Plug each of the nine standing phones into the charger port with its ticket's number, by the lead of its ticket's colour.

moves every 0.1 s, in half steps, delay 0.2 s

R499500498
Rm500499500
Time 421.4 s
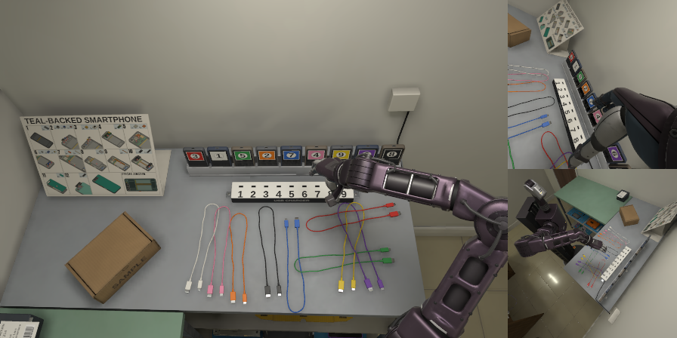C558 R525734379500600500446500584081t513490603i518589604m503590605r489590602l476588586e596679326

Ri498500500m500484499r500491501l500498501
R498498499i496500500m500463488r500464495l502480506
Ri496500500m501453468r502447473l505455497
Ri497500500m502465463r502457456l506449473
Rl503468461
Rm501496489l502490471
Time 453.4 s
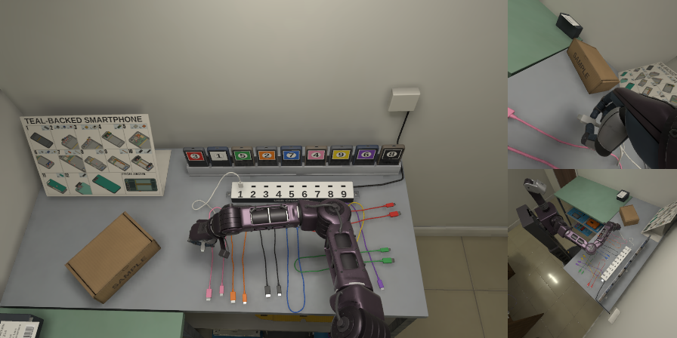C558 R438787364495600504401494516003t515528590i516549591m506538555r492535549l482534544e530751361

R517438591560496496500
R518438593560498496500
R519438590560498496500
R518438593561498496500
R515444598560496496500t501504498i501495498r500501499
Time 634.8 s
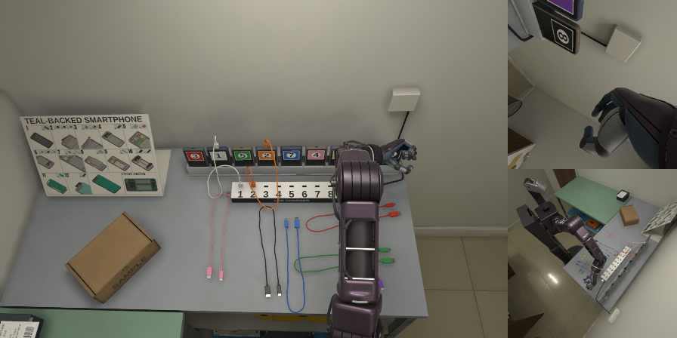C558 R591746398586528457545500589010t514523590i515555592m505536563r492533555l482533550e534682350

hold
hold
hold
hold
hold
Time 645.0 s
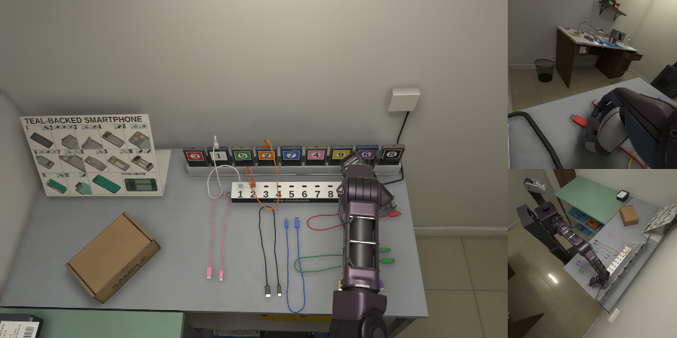C558 R581806403532593520553500415007t514525590i515554591m506536562r492534555l482533548e544723364

R501520498502500499500l500500501
Re522518497
R499508496
Rt500504499i500496499m500500499r500500499l500500499
Rt501508498i501493498m500500497r500500497l500500498
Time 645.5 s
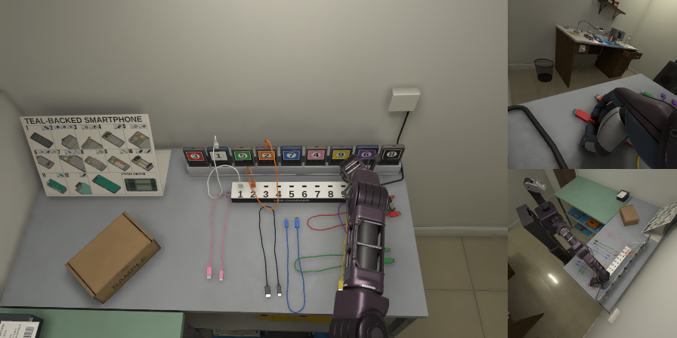C558 R581810403532592520552500415007t515525589i515553591m506536562r492534555l482533550e549729363

Rt500509497i501491497
Rt500507498m500500497l501500498
Rt500504500i500497500m500500497r500500498l501500498
Rt500505500i501496500r500500498
Rt500505499i501495499m500500497r500500498l500500498
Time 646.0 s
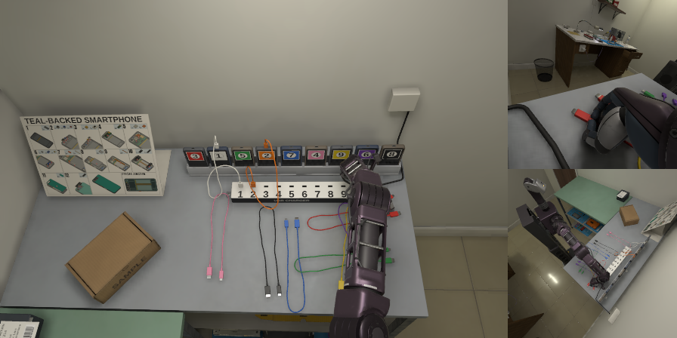C558 R581811404532592520552500415000t516532587i516547588m506536559r492534552l482533548e550729363

Rt500506498i501494498r500500498l500500498
hold
R501500496t500507498m500500498r500501498l500500498
R501494496
R499486496
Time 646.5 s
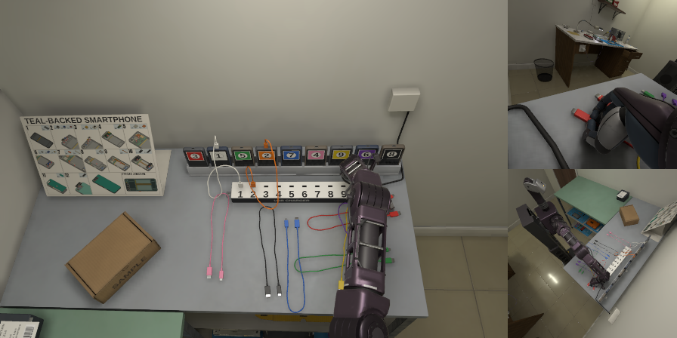C558 R581811404532592520552500415000t516533588i516547589m506536556r492534550l482533545e550729363

R499476496t500507497i501492497m500501499r499501499l500501499
R498468494t500505498i500495498m500501499
R498466494t500502499i500497499
R499472496r500501499l500501500
hold
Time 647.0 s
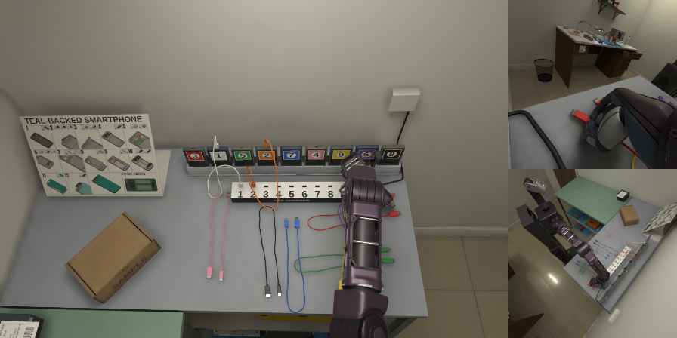C558 R581806403532593520552500415000t515533589i516546591m506537553r491535548l482534543e546724364

Rt500504498r500501500
hold
hold
hold
hold
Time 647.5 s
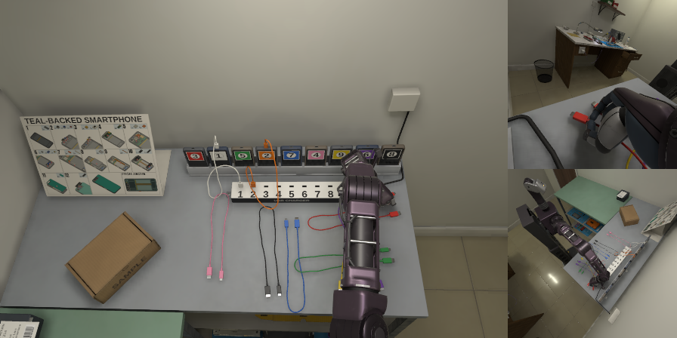C558 R581804403532593520552500415000t515533589i516546591m506537553r492536547l482535543e544721364

hold
R499512496
R499526496
R499532496
R501526498
hold
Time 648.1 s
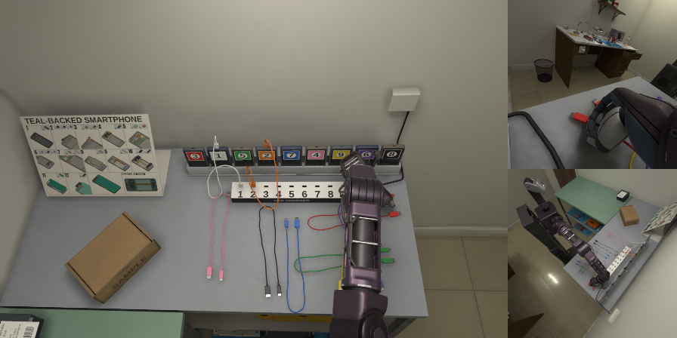C558 R581807403532593520552500415000t515533589i516547591m506537553r492536548l482535543e546724364

R499504496
R499498496500500500500
hold
hold
Rt500501499i500498499
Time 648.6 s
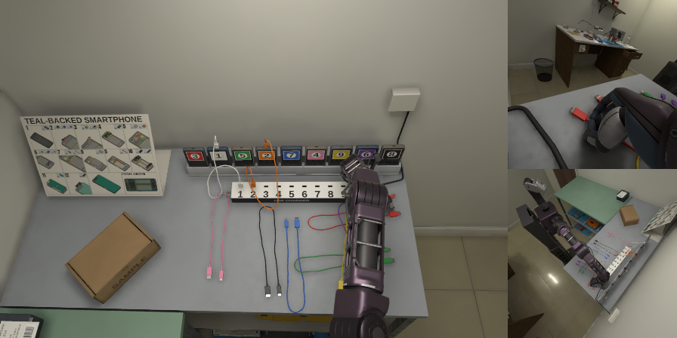C558 R581810403532593520552500415000t515533589i516546591m506537553r492536548l482535543e548728363

Rt501500500i500499500
R499498496t500498500i500502500
Rt500496500i499505500
Rt499492500i499508500m500500502r500500501l500500501
Rt500493501i499507501m500500505r500498503l500499503
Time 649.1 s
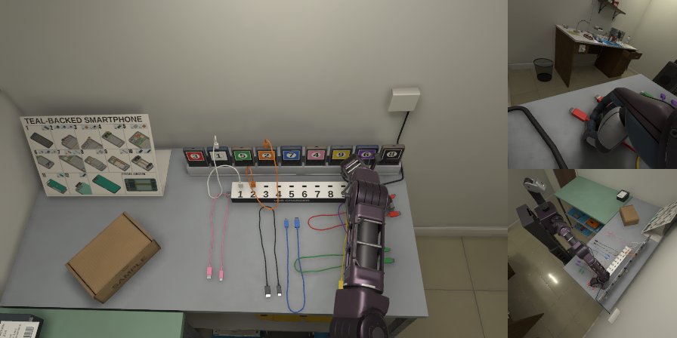C558 R581810403532593520552500415000t515532589i516547590m506537553r492536548l482535543e548728363

Rt500495501r500497504
Rt500497501m500500505r500499505l501498504
R499498496m500500504
Rm500499504r500501503l500500502
Rr500500502l500500501
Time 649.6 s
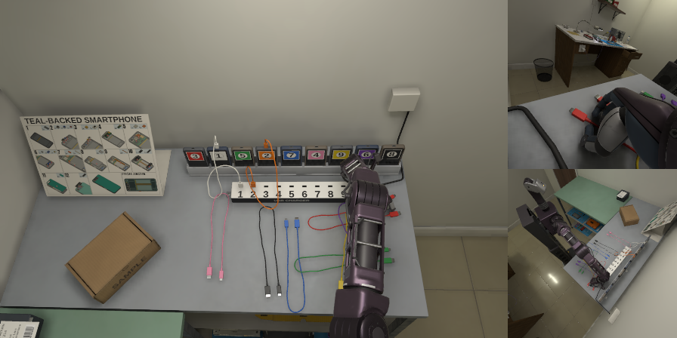C558 R581810403532593520552500415009t515525590i515555591m506537559r492534552l482533547e548728363

Rt500498501i500501501l500500502
hold
Rt499498501
R504498501
R512498505
R517498507
R516500505i499501500
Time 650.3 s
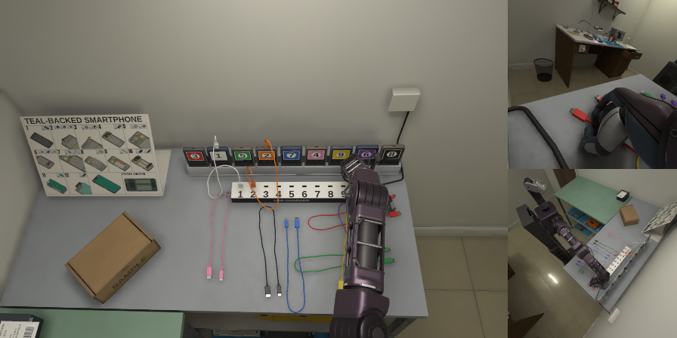C558 R581810404532593520552500415010t514523591i515555592m506536562r492534555l482533550e549728363

R514504504
R509508501e525530492
hold
hold
Rt501500501
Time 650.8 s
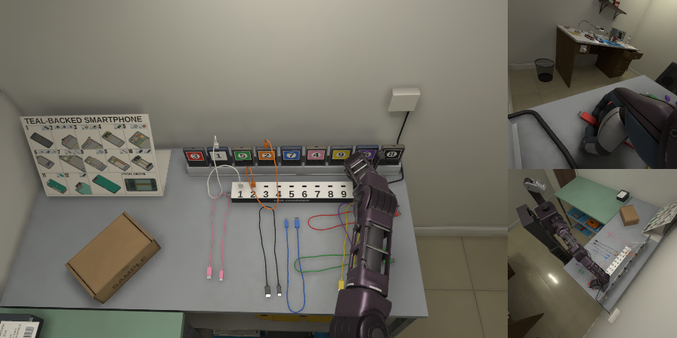C558 R584810406532593520552500415010t514523590i514556591m506536562r492534555l482533550e554733362

Rt501504500i501496499m500500499r500500499l500500499
Rt501508498i501492497m500500497r500500497l501500498
R503506495t501509497i502491496
Rt500508498i501493498m500500497l501500498
R502500493t500506499m500500497r500500498l501500498
R502494493r500500498
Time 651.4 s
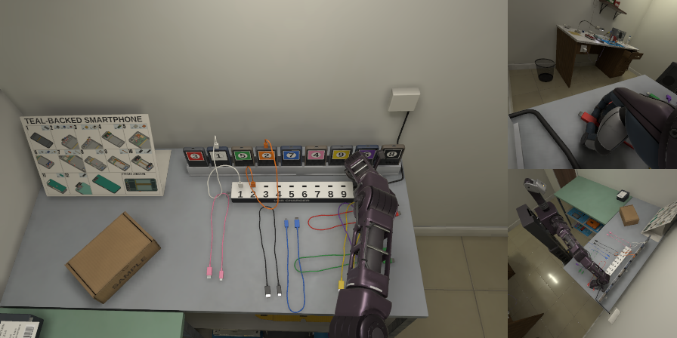C558 R584811406532593520552500415003t515528588i515551589m506536560r492534553l482533548e554734362

R500486494498500501500t500507498i501493498m500500497r500500498l500500498
R498474494t500508497i501492497r500500498l500500498
R498466494t501506498i501494498m500500497r500500498
R498464494t501503499i501497499r500500498l500500498
R498472494m500501498r500501498l500501499
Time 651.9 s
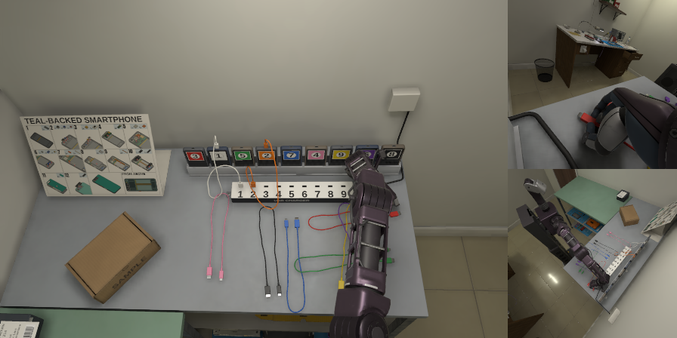C558 R585809406532593519552500415002t515529589i515550591m506536556r492534550l482533546e550730363

hold
R501494496t500504499i500496498
hold
hold
R491484490
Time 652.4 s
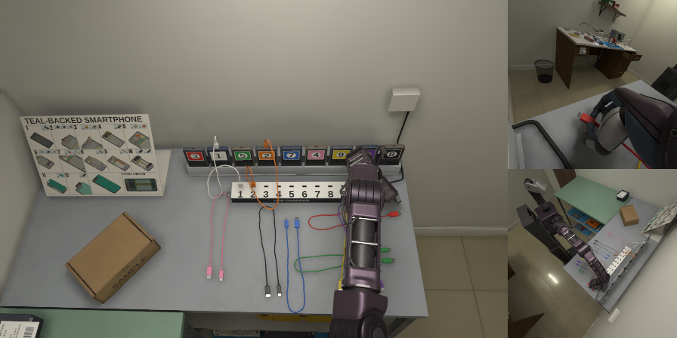C558 R584804406532593519552500415002t515529589i516550591m506537553r492535548l482534544e546725363

R485468484
R473442473
R463422461
R455408455t501505498r499501500l500501499
R445408452t501506498i501494498
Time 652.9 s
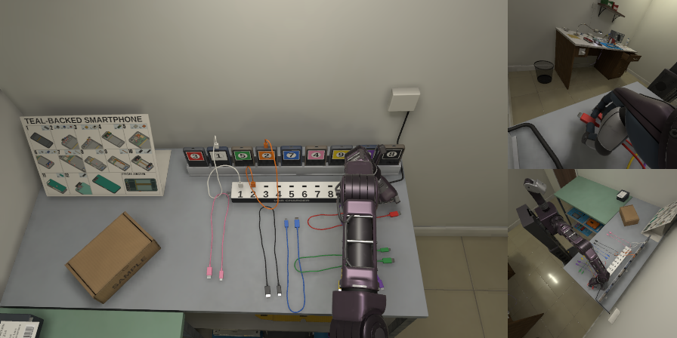C558 R582799403531593519552500415002t515529590i515550591m506537553r492535548l482534544e541717363

R425430454t501507497i501493497r500501499
R408458459m500501500r500501499
R397484465t501509496i502492495
R405500469t501510495i502491494
R434518476i502491495
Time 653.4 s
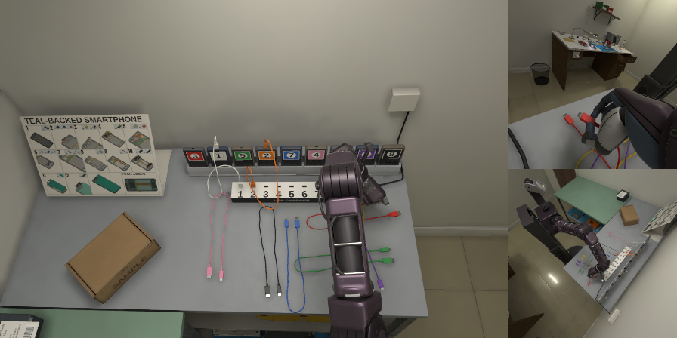C558 R567781393532593520552500415002t515529590i515550591m506537553r492536547l482535543e528695357

R469530487i502490495e479520506
R493524496t501508496i501491496
R500510500500500500500t501505498i500494497m500500499
Rt501504498i500495497
Rm500499500
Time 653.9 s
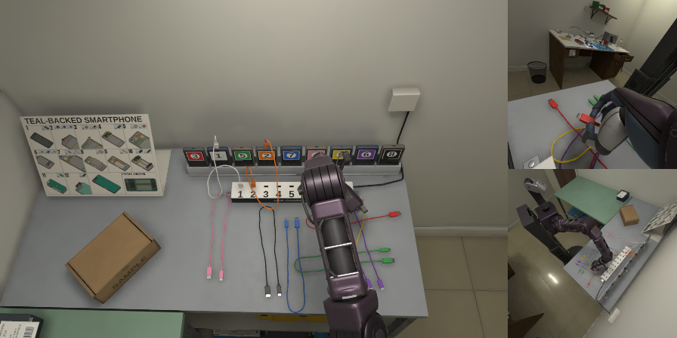C558 R553784389532593519552500415002t515529590i517550592m506538553r492536547l482535543e520695356

hold
R499500498i500496498
hold
R499494498
R499486498e502488501
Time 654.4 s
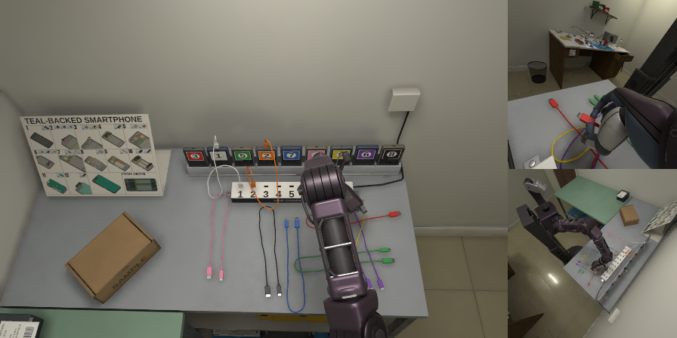C558 R553784389532593519552500415002t515529590i516550591m506537553r492536547l482535543e520695356

R499474496e502478501
R499464496e502466501
R501456498e502460501
R499446498e502452499
R499444498e502450499
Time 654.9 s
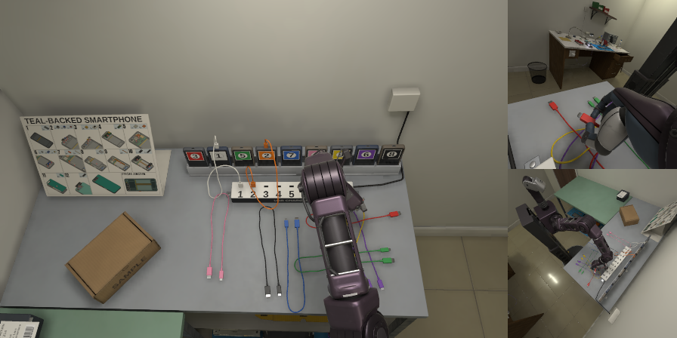C558 R553780389532593519552500415002t515529590i515550591m506537553r492536547l482535543e520691356

R499446498e502452499
R499450498e501454502
R499450498e501454502
R499450498e501454502
R499450498e502454501
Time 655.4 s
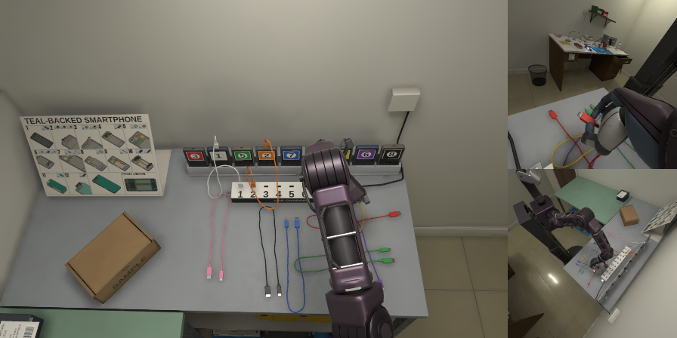C558 R553768389532593519552500415002t515529590i515550591m506537553r492536547l482535543e520679355

R499450498e502456501
R499452498e502456501
R499452498e501456502
R499452496e501456502
R499452496e501456502
